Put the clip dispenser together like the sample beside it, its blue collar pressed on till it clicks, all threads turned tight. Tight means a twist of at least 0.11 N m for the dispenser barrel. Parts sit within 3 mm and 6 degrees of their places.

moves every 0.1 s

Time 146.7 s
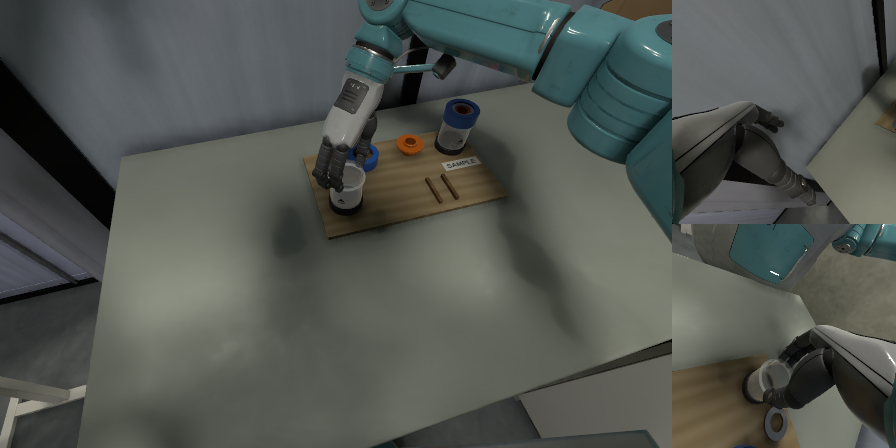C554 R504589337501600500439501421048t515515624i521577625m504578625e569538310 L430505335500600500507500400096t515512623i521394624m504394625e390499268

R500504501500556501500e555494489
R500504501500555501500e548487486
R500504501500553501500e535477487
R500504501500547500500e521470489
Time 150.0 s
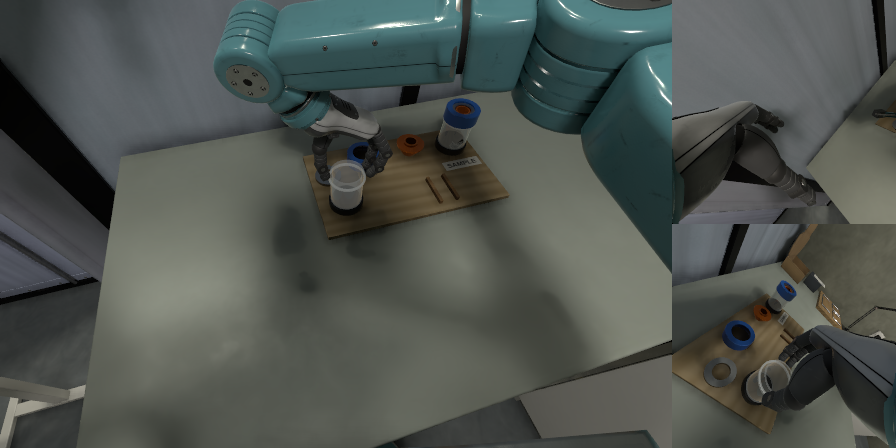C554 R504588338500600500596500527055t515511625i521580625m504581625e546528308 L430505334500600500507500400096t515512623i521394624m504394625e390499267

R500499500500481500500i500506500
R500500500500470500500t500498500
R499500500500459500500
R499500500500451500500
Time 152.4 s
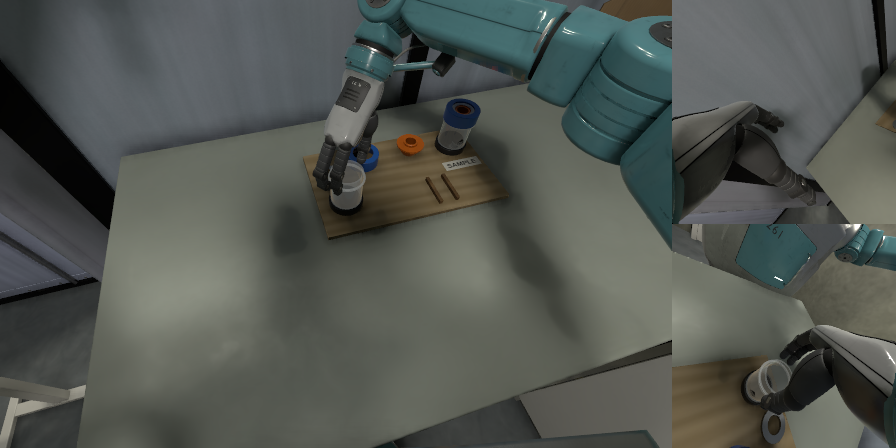C554 R504588337499600499451499413063t515508625i521585625m504585625e564538310 L430505334500600500507500400096t515512623i521394624m504394625e390499267

R500499501501458499500
R501499500501466498500
R501500500501474498500
R501500501501484498500
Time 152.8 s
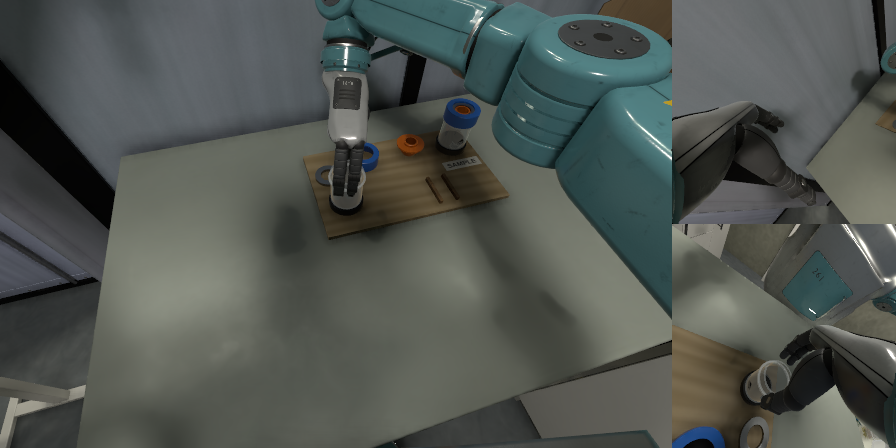C554 R505588337499600499491499400063t515508625i521585625m504585625e547538309 L430505334500600500507500400096t515512623i521394624m504394625e390499267

hold
hold
hold
hold
R499501500t501504500i500496500m500496500
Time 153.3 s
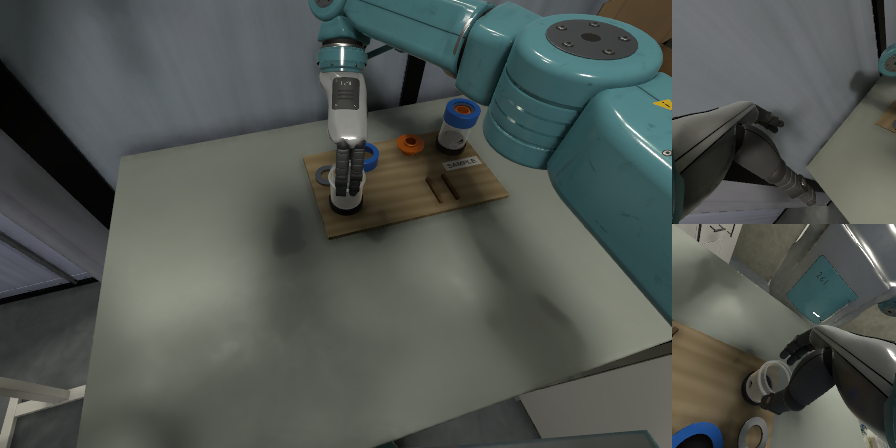C554 R505588337500600500497500400063t515508625i521585625m504585625e545537308 L430505334500600500507500400096t515512623i521394624m504394625e390499267

R499502500t501505500i500495500m500495500
Ri500495500m500495500
Rt500504500i500495500m500495500
Rt500504500i500495500m500495500
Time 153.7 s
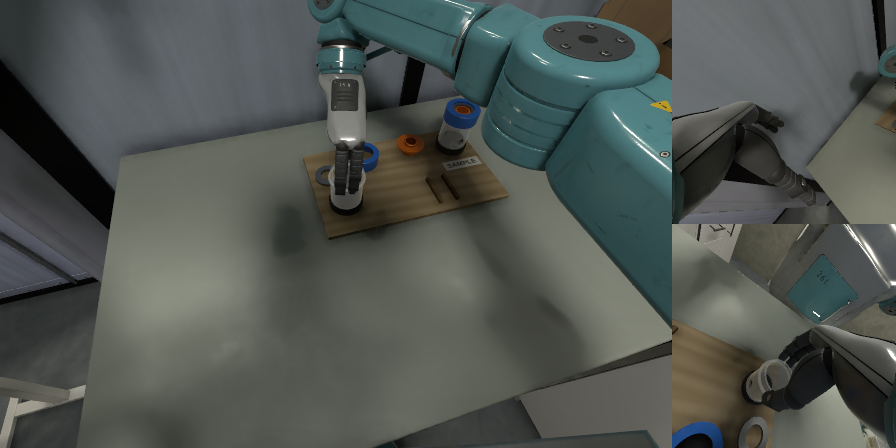C554 R505588337500600500497500400052t515512625i521579625m504579625e544538308 L430505334500600500507500400096t515512623i521394624m504394625e390499267

R500501500t500499500i500495500m500495500
R500502500t500501500i500499500m501500500
R500503501500501500500t500509499i500496499m500498499
R500504501500508500500t501517498i499492499m500496499
R500503500500516500500t501521496i499488498m500493498e520499503
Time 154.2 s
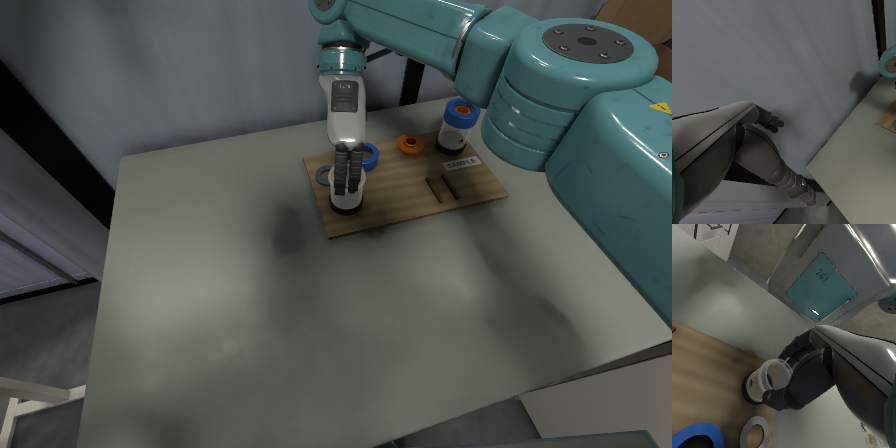C554 R505589337500600500493500400049t515514624i521577625m504578625e545538308 L430505334500600500507500400096t515512623i521394624m504394625e390499267

R500503500500526500500t501519497
R500503500500535500500t501520497i500487498m500492499
R500503500501544500500
R500503500501550500500e560500497
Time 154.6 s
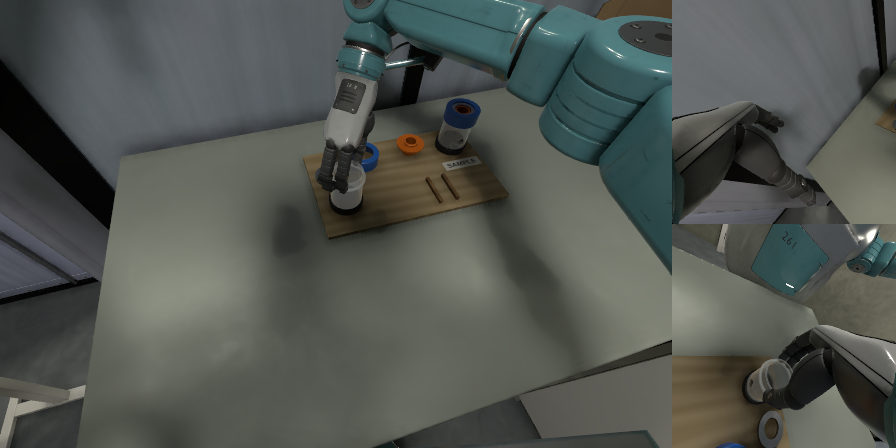C554 R504589337501600500448501415048t516515624i521577625m504578625e562538310 L430505334500600500507500400096t515512623i521394624m504394625e390499268

R500503501500552501500
R500503501500553501500e554494489
R500504501500553500500
R500504501500552500500e537480487
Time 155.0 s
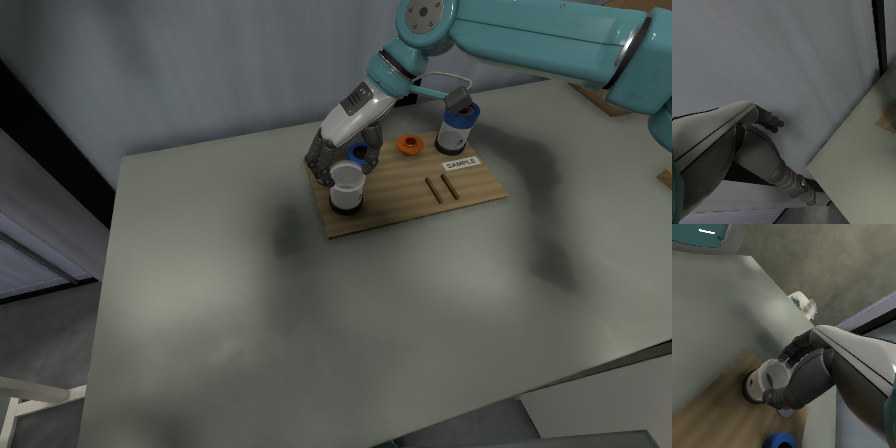C554 R504589337500600501407501464048t516515624i522577625m504577625e584536306 L430505335500600500507500400096t515512623i521394624m504394625e390499268

R500504501500546500500e524472489
R500504500499540501500e512466491
R501504501499537500500e503466493
R501505500499535500500e497471495
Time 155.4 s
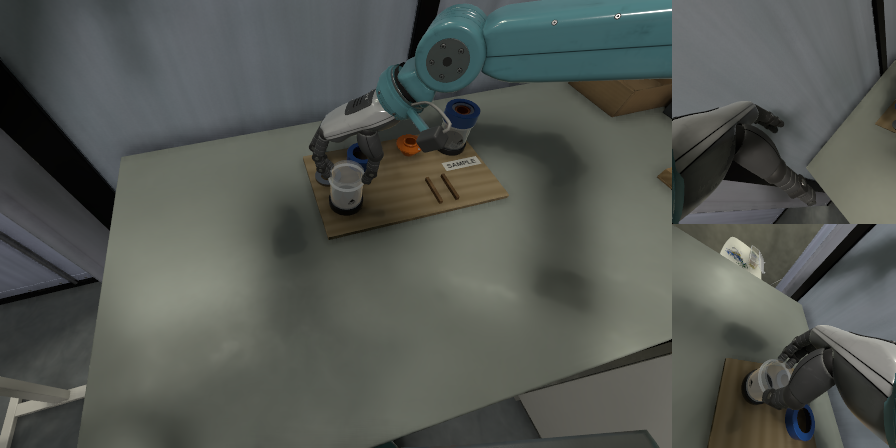C554 R503589337500600500406500533048t516514624i522576625m504577625e590523302 L430505334500600500507500400096t515512623i521394624m504394625e390499268

R501505500499534499500e495487499
R501506500499535499500e498509503
R501506500500541499500e494518507
R501506501500547500500e481512510
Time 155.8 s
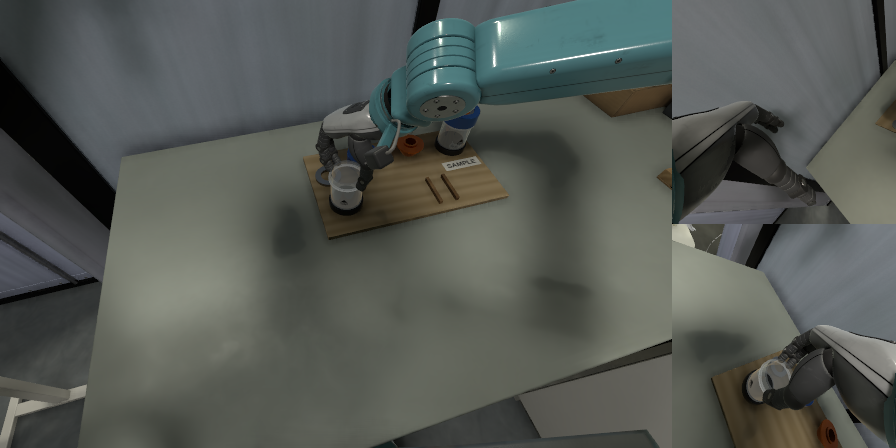C554 R503589337500600500435500576048t515514624i522576625m504577625e588522303 L430505335500600500507500400096t515512623i521394624m504394625e390499268

R501507501499551500500e468505512
R501507501499553499500e460500512
R501507500499553499500e455501511
R501507500499553499500e454505509
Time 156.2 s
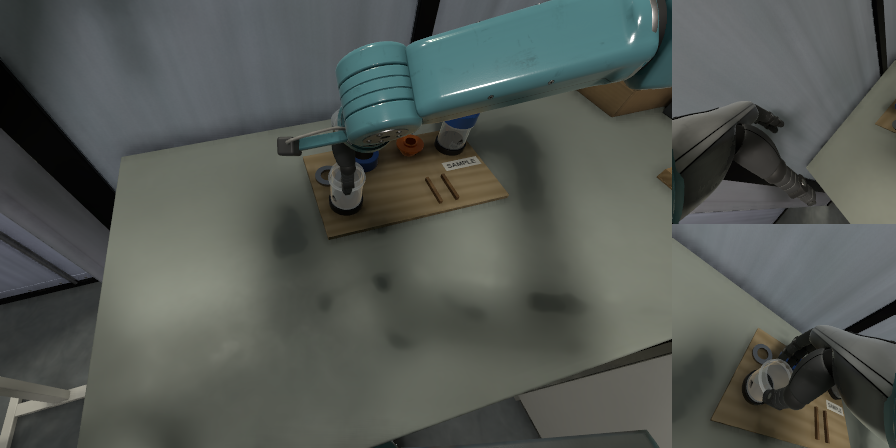C554 R503589338499600500503500600048t515514624i522576625m504577625e574522307 L430505334500600500507500400096t515512623i521394624m504394625e390499268

R501507500499553499500e453509507
R501507500499552499500e453508504
R501507500499548499500e460508501
R502507499499542500500
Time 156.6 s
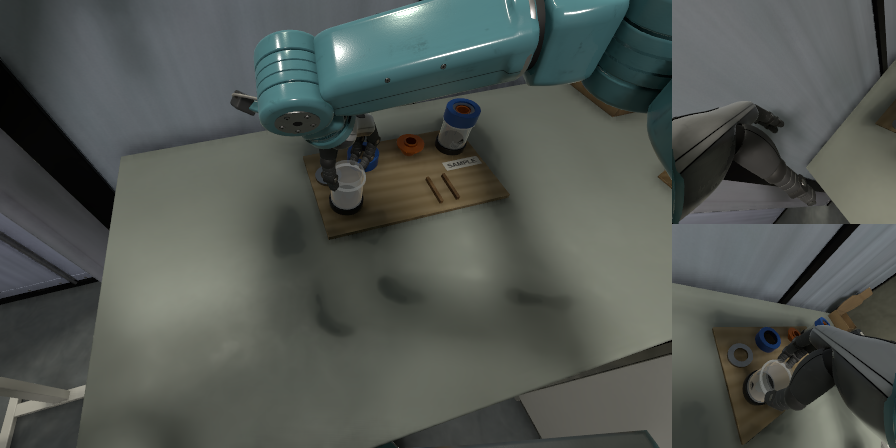C554 R504589338500600500569500573048t511514624i522576625m504578625e556524309 L430505334500600500507500400096t515512623i521394624m504394625e391499268

R502507498499537500500t507521497
R501507498499532500500
R500507497499527500500
R499507497499522501500t505520497i498488498
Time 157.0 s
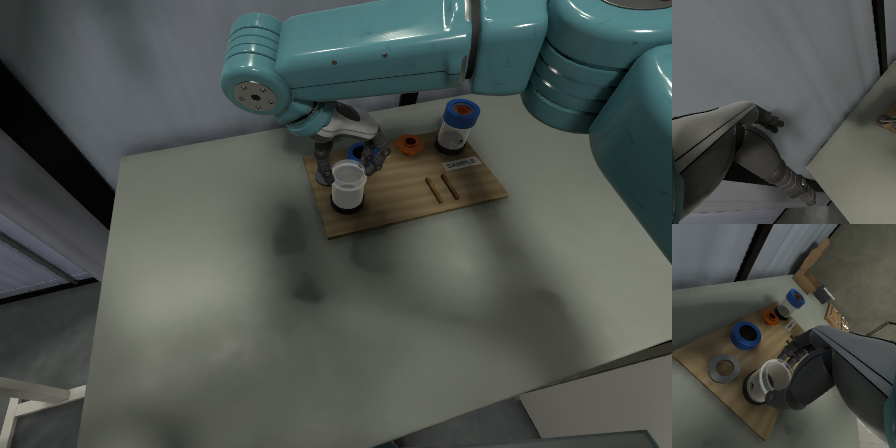C554 R504589339501600501592499538047t512515624i523576625m504577625e547529308 L430505334500600500507500400096t515512623i521394624m504394625e390499268

R499507497499514501500
hold
R498507498
hold
R498507498499501501500
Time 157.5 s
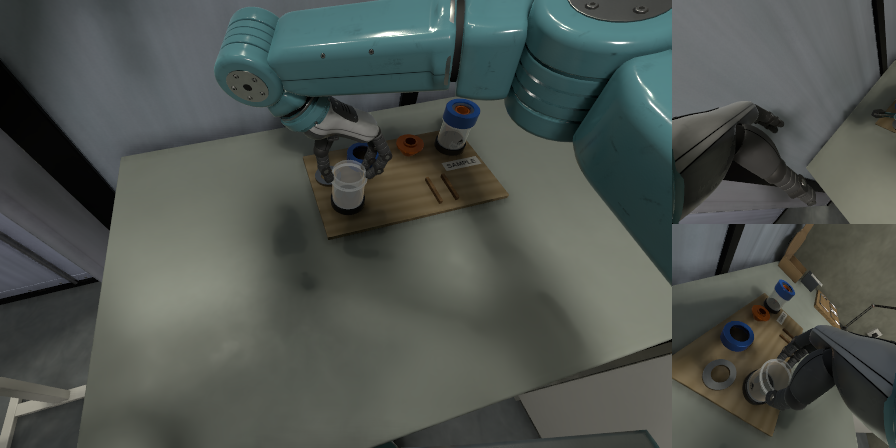C554 R505589339501600501597499523047t511515624i523576625m503578625e545530308 L430505334500600500507500400096t515512623i521394624m504394625e390499268

R498507498499507501500
R498508498499515502500
R498508498499523502500e488506498
R498508498499527501500e484502496
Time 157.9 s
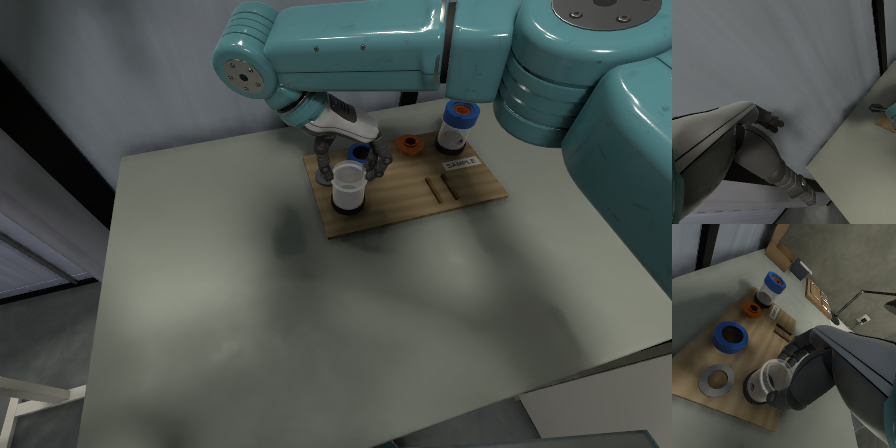C554 R505589339501600500600499505047t510515624i523576625m504578624e542531308 L430505334500600500507500400096t515512623i521394624m504394625e390499268

R498508498500526501500e486501496
R497508499500522502500e489503497
R497508499500514502500e494503498
hold
